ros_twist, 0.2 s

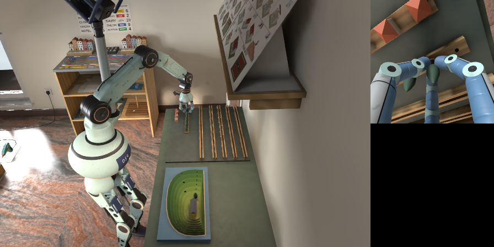R 303 512 876, 0 0 -100, 71 71 0, 9, tips 0 -11 146, 11 6 146, -11 6 146. Base. Camera 821 -1022 1909, -27 77 -57, 95 29 -6

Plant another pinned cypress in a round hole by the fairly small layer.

twist: {linear: {x: 0.001, y: -0.007, z: 0.059}, angular: {x: 0.00, y: 0.00, z: 0.00}}
gripper: {position: 0.000}
thumb: {thumb_x: 0.000, thumb_y: 0.000, thumb_z: 0.000}
index: {index_x: 0.000, index_y: 0.000, index_z: 0.000}
middle: {middle_x: 0.000, middle_y: 0.000, middle_z: 0.000}
cmd_vel: {linear: {x: 0.000, y: 0.000}, angular: {z: 0.00}}
